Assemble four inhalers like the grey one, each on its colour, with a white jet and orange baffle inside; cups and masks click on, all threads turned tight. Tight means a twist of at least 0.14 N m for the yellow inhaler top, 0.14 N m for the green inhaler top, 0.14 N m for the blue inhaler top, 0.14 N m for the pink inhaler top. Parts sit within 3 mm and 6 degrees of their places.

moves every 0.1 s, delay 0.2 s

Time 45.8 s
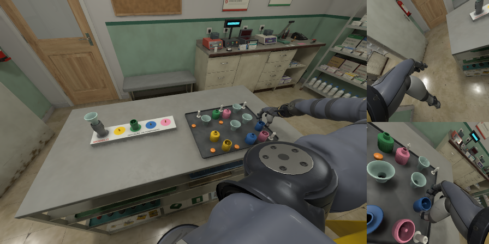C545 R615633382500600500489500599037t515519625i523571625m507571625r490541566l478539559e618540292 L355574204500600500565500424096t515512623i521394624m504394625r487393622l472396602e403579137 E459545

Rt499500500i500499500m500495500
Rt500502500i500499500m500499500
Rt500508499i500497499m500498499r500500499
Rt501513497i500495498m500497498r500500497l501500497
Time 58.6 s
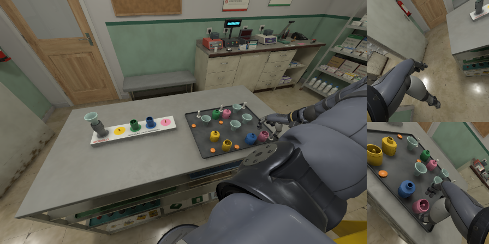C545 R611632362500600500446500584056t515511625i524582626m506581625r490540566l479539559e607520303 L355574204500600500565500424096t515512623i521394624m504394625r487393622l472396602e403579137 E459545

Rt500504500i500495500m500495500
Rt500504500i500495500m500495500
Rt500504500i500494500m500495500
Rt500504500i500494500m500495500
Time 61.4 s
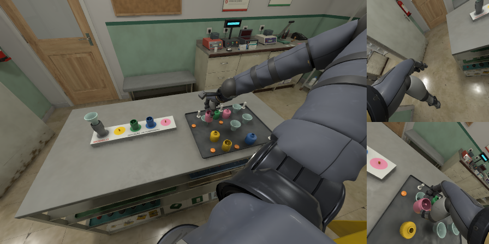C545 R529610380501600500482501598032t515521625i524567626m506568625r490542556l478542551e590515322 L355574204500600500565500424096t515512623i521394624m504394625r487393622l472396602e403579137 E459545

R451504511501507500500e460508533
R449505511500506500500e447497529
R446507511500506501500e438494526
R444509511500507501500e434497522
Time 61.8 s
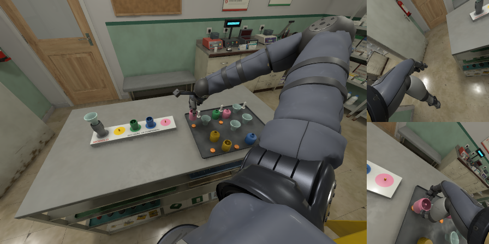C545 R508612385501600500493500600032t515521625i524567626m506568625r490542556l478542551e573519336 L355574204500600500565500424096t515512623i521394624m504394625r487393622l472396602e402579137 E459545

R445510510500507501500e434501517
R448511510501506501500e445512514
R452512509501506501500e454519512
R464512507500505501500e464518508
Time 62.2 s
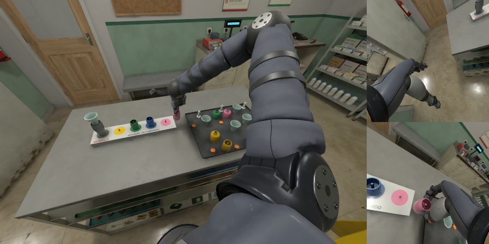C545 R485617390500600500503500600032t515521625i524567626m506568625r490542556l478542551e546520344 L355575204500600500565500424096t515512623i521394624m504394625r487393622l472396602e403579137 E459545

R478510505
R490507502500501500500
R495503501
R498501501
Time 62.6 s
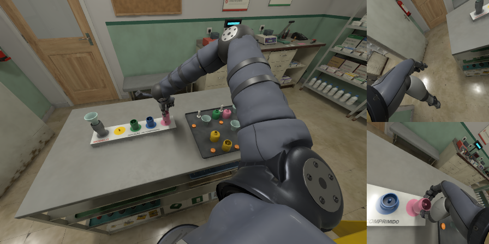C545 R474622392500600500508500600032t515521625i524567626m506568625r490542556l478542551e535526347 L355574204500600500565500424096t515512623i521394624m504394625r487393622l472396602e403579137 E459545

hold
hold
hold
hold
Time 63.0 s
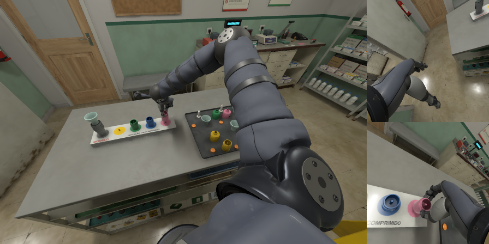C545 R473622392500600500508500600032t515521625i524567626m506568625r490542556l478542551e534526347 L355574204500600500565500424096t515512623i521394624m504394625r487393622l472396602e403579137 E459545

R500503500501500500500
R500506500e501508503
R500507499501500500500e504510504
R500506500e504509503
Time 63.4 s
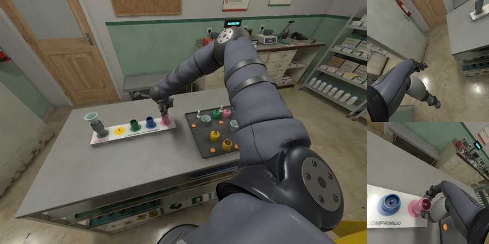C545 R473623392500600501508499600032t515521625i524567626m506568625r490542556l478542551e534527347 L355574204500600500565500424096t515512623i521394624m504394625r487393622l472396602e403579137 E459545

R500506500
R500506500
R500503500
hold
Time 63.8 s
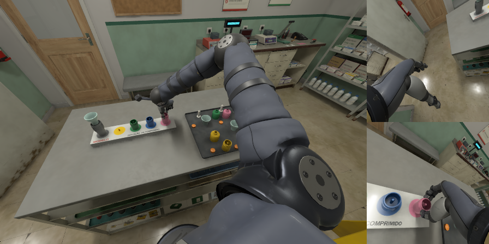C545 R473626392500600501508499600032t515521625i524567626m506568625r490542556l478542551e534530348 L355574204500600500565500424096t515512623i521394624m504394625r487393622l472396602e403579137 E459545

hold
R500504500t501517496i499491497m500492497
R500508500t502528492i498486496m500487495r500500501l500499501e492499499
R501511500t503538486i498481493m499482492e488497498
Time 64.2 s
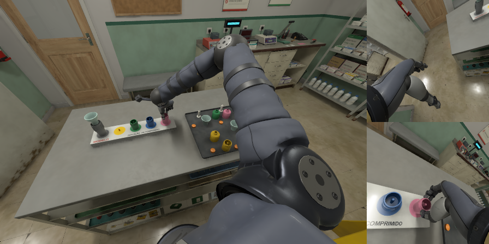C545 R473627392500600501508499600032t515521625i524567626m506568625r490542556l478542551e534531348 L355574204500600500565500424096t515512623i521394624m504394625r487393622l472396602e403579137 E459545

R501511499t504538486r500501500e489497498
R502511499m499481492e492500499
Rl501501499e496502500
Ri496482494m500480492
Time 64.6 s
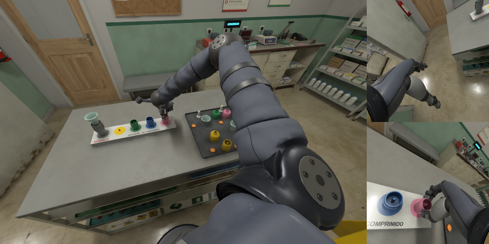C545 R473628393500600502508498600030t514523624i525566625m505569625r490543557l478541552e530529348 L355575204500600500565500424096t515512623i521394624m504394625r487393622l472396602e403579138 E459545

hold
hold
hold
R503510500498500500500
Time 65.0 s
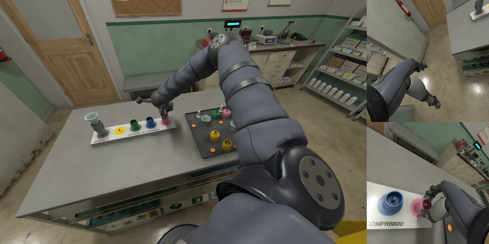C545 R473628393500600502508498600030t514522624i524566625m506568625r490543556l479542551e530529348 L355575204500600500565500424096t515512623i521394624m504394625r487393622l472396602e403579137 E459545

R503510500497501500500
R503507500
R503505500498500499500e505505502
Re505507503
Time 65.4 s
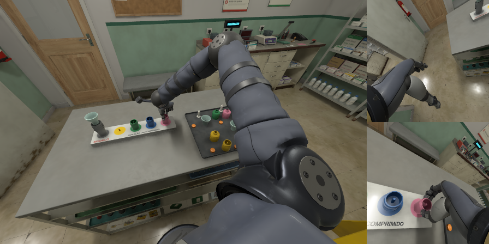C545 R473628393499600501509499600030t514522624i524566625m506569625r490543556l479542551e530529348 L355575204500600500565500424096t515512623i521394624m504394625r487393622l472396602e403579137 E459545

hold
hold
hold
R503507500t504529491i498486496m500485495
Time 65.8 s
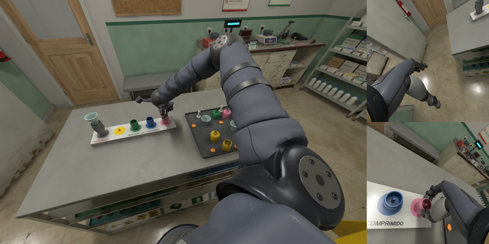C545 R473628392500600501508499600030t514522624i524566625m506568625r490543556l479542551e531530348 L355575204500600500565500424096t515512623i521394624m504394625r487393622l472396602e403579137 E459545

R503509500t501510498i499495499m500495499e495501500
Rt500499500i500501500m500501500
R504508499t500498500i500502500m500502500
R512502495499498499500t500497500i500503500m500504500e515500501
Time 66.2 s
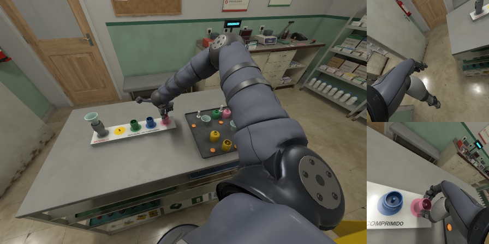C545 R473628393500600501508499600032t514521624i524567626m506569625r490543556l479542551e530529348 L355575204500600500565500424096t515512623i521394624m504394625r487393622l472396602e403579137 E459545

R522495490499496499500t500496500i500504500m500505501e529495500
R535492483499493500500t500490499i499512499m500512500r500498504l500498504
R544490476499490500500t500488500i499515499m500515501r500499504l500499503
R547491474499488500500i499514499m500511500r500498506l501498506
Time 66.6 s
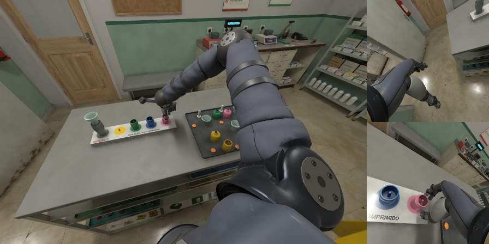C545 R482626388500600500502500600044t515516624i524575626m506575625r490543557l479542551e542527347 L355574204500600500565500424096t515512623i521394624m504394625r487393622l472396602e403579136 E459545

R546494475500488500500i500506500r500500504l500499503
R546498476500488500500l500500503
R546498477499489499500i500498500r500500502l500500502
R541499478499490499500t500501500e559513475
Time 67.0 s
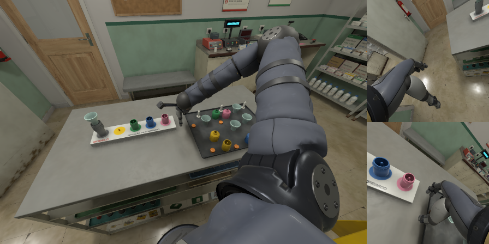C545 R501624378500600500484500599065t515507624i524588625m506586625r490541563l478540557e569526342 L355574204500600500565500424096t515512623i521394624m504394625r487393622l472396602e403579137 E459545

R535499480500491500500i500499500r500500502e545507475
R532500481500491500500r500499502l500500501e530489475
R533500482500491499500e514470476
R537501482499491499500e508465475
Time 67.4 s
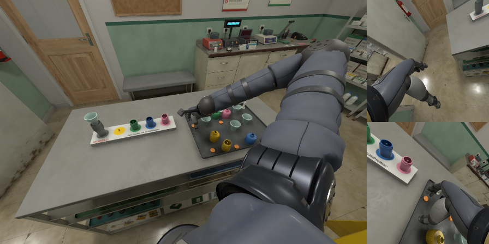C545 R518624367500600500468500595064t515507624i524586625m506586625r490541565l479540558e589528331 L355574204500600500565500424096t515512623i521394624m504394625r487393622l472396602e402579137 E459545

R542501480499491499500l500499501e512469471
R546502477500490499500e517476466
R549504475500489499500
R549505475499489499500
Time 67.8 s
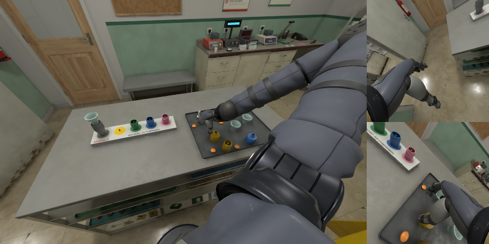C545 R536624358500600500454500589064t515507624i524586625m506586625r490540566l478539560e594516318 L355574204500600500565500424096t515512623i521394624m504394625r487393622l472396602e403579137 E459545

R544506477499490499500
R539508479499491500500
R530510483499493500500
R520510489499495499500
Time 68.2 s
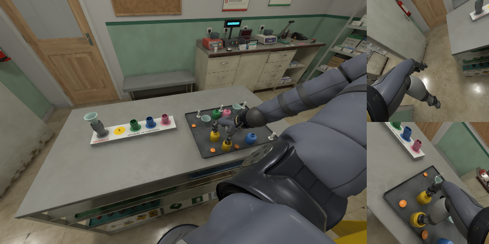C545 R554626349500600500442500581064t515507624i524586625m506586625r490540566l478539560e605514302 L355574204500600500565500424096t515512623i521394624m504394625r487393622l472396602e403579137 E459545

R510508495
hold
R500501500
R500499500500500500500
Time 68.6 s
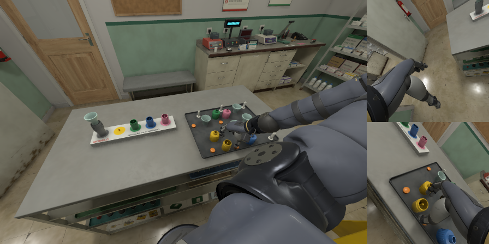C545 R557629347501600499439501579064t515507624i524586625m506586625r490540566l478539560e608517297 L355574204500600500565500424096t515512623i521394624m504394625r487393622l472396602e403579137 E459545

hold
hold
hold
R499504501t500502500i500498500m500498500
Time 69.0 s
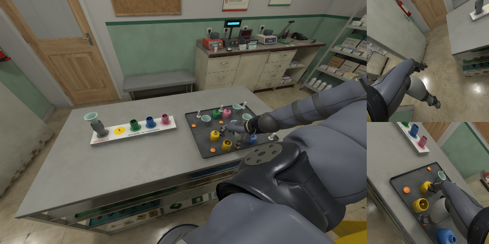C545 R557629347501600499439501579064t515507624i524586625m506586625r490540566l478539560e608516297 L355574204500600500565500424096t515512623i521394624m504394625r487393622l472396602e403579137 E459545

R499508501t500505500i500494500m500495500
R500509501
R500508500t500505500i500495500m500495500
R500507500t500504500i500495500m500495500
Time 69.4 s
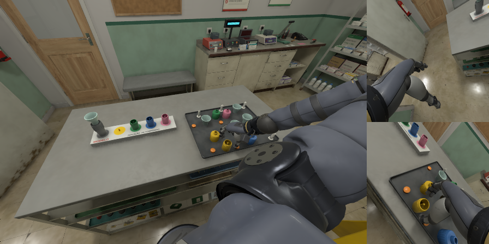C545 R557631347501600499439501579056t515511624i524582625m506582625r490540566l478539560e609519299 L355574204500600500565500424096t515512623i521394624m504394625r487393622l472396602e403579137 E459545

R500505500t500504500i500495500m500495500
Rt500504500i500495500m500495500
Rt500504500i500495500m500495500
Rt500504500i500495500m500495500
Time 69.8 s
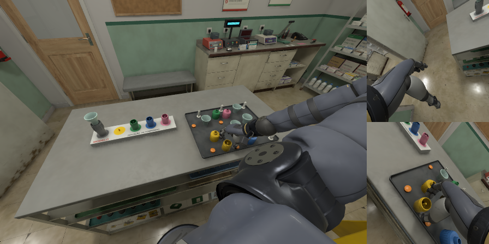C545 R557633347501600499439501579046t515515624i524576625m506576625r490540566l478539560e609521299 L355574204500600500565500424096t515512623i521394624m504394625r487393622l472396602e403579137 E459545

Rt500504500i500496500m500495500
Rt500504500i500496500m500495500
Rt500504500i500496500m500495500
Rt500504500i500496500m500495500
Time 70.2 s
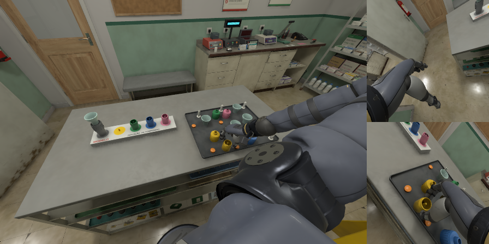C545 R557633347501600499439501579035t515520624i524570625m506570625r490540566l478539560e609521299 L355574204500600500565500424096t515512623i521394624m504394625r487393622l472396602e403579137 E459545

Rt500499500i500498500m500500499
Rt500505499m500498499
Rt501510498i499498499m500497498r500500497l501501498
Rt501514498i499496499m500494499e505505495
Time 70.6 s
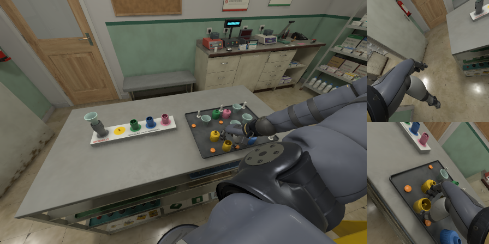C545 R557633347501600499439501579034t515519625i524569625m506569625r490540566l478539560e609521299 L355574204500600500565500424096t515512623i521394624m504394625r487393622l472396602e403579137 E459545

Rt501512498m500494498l501501497e508509491
Ri500494499m500493498r500500497e507509492
Rl500500498e506508492
Rr500500497l500500498e506509492
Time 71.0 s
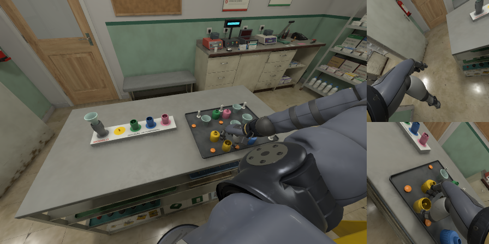C545 R557634347501600499439501579032t515522624i524569625m506569625r491540563l479540557e612524297 L355574204500600500565500424096t515512623i521394624m504394625r487393622l472396602e403579137 E459545

Re507509491
Ri499495499r500500497l500501498e507510491
Re507511491
Rr499501497l500501498e507512490
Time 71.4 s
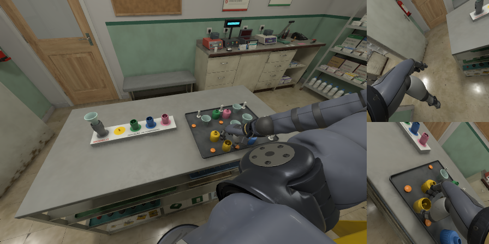C545 R557634347501600499439501579032t515522624i524569625m506569625r491540560l479540555e615528293 L355574204500600500565500424096t515512623i521394624m504394625r487393622l472396602e403579137 E459545

Re508515488
Rl500501498e508518486
Re509520484
Rr500501499e509524482
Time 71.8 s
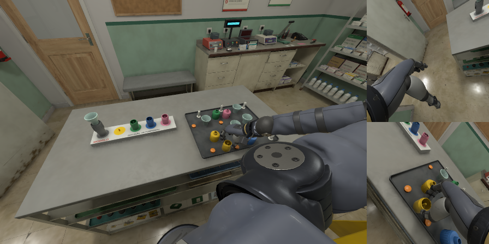C545 R557634347501600499439501579032t515522624i524569625m506569625r490541557l478541552e618534288 L355575204500600500565500424096t515512623i521394624m504394625r487393622l472396602e403579137 E459545

Re508527482
Re507532480
Rr500502499l500500499e506534479
Re503525486
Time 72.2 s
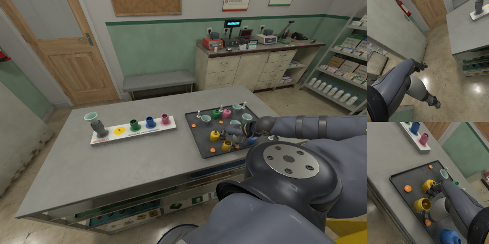C545 R557633347501600499439501579032t515522624i524569625m506569625r490542556l478542551e621546280 L355574204500600500565500424096t515512623i521394624m504394625r487393622l472396602e403579137 E459545

hold
hold
hold
hold
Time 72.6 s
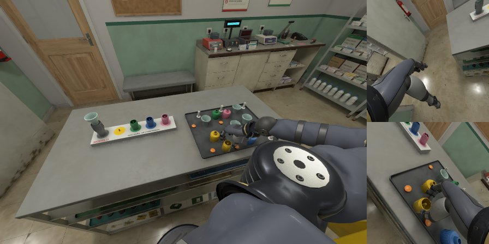C545 R557634347501600499439501579032t515522624i524569625m506569625r490543556l478542551e622552276 L355575204500600500565500424096t515512623i521394624m504394625r487393622l472396602e403579137 E459545

R497486501
R492472502
R477467504
R462468506500499500500
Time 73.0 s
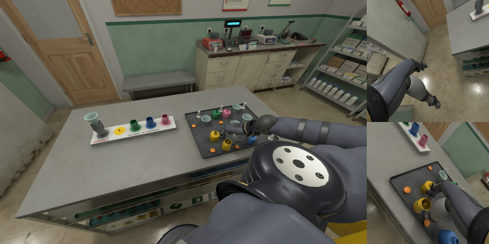C545 R554626347501600499439501579032t515522624i524569625m506569625r490543556l478542551e622550275 L355575204500600500565500424096t515512623i521394624m504394625r487393622l472396602e403579137 E459545

R452473509500498500500e495513539
R449480510
R447484510500499500500
R447486509500499501500
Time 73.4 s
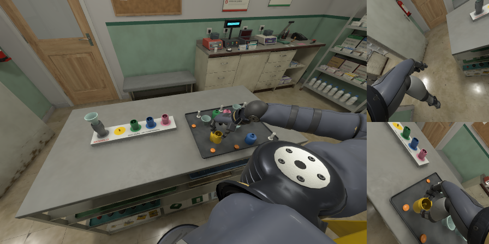C545 R537617351501600499438501578032t515522624i524569625m506569625r490543556l478542551e620554291 L355575204500600500565500424096t515512623i521394624m504394625r487393622l472396602e403579137 E459545

R446488509500498501500
R445490510
R445491510501499500500
R445492510501499500500
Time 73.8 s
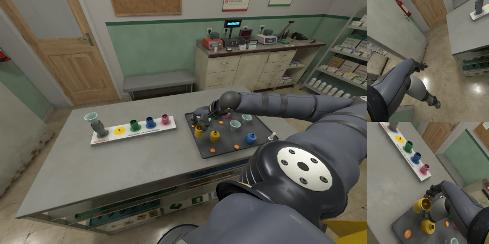C545 R514612355501600499436501577032t515522624i524569625m506569625r490543556l478542551e607555317 L355575204500600500565500424096t515512623i521394624m504394625r487393622l472396602e403579137 E459545

R445494509500498500500
R445495509
R445495509500499501500
R445496510501498501500e448495529 Le500500499
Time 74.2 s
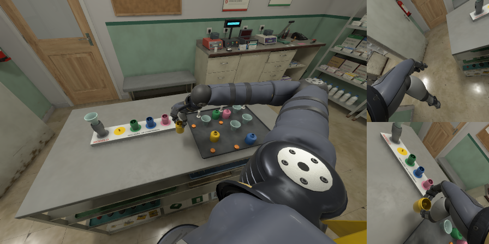C545 R490609359501600499435501576032t515522624i524569625m506569625r490543556l478542551e587554337 L355575204500600500565500424096t515512623i521394624m504394625r487393622l472396602e403579137 E459545

R446498510
R446498510
R445500509500499500500
R445501509500498501500
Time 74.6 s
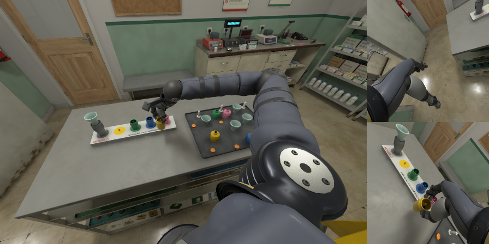C545 R467607364501600500433501574032t515522624i524569625m506569625r490543556l478542551e564552348 L355574204500600500565500424096t515512623i521394624m504394625r487393622l472396602e403579136 E459545

R445502509e447500508
R446503510501498501500e447499504 Le500501501
R446505510
R446508510
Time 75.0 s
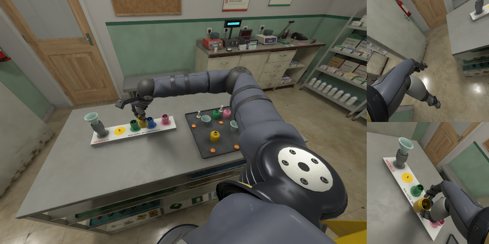C545 R443609368500600499431501573032t515522624i524569625m506569625r490543556l478542551e541553352 L355575204500600500565500424096t515512623i521394624m504394625r487393622l472396602e403580136 E459545

R446510510500499500500
R448514510501498500500
R454519509
R462522508501499501500
